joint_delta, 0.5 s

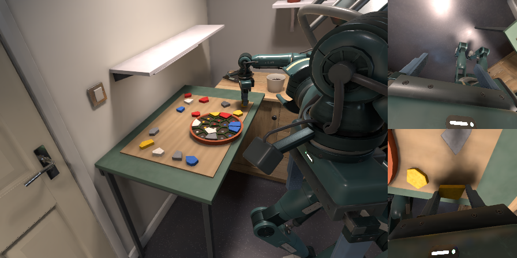R joints 97 128 -96 111 -94 91 -12, 155 -593 49, 0 0 -100, -8 -100 0, 61. L joints 162 65 -116 113 133 -115 51, 283 306 347, 0 0 -100, 0 -100 0, 110. Torso joints 255. Base. Camera 423 489 626, 1 -83 -55, -99 6 -10

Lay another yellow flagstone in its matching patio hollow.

R510351517514522530381494 L500501500502499501500500 T501 B500500500
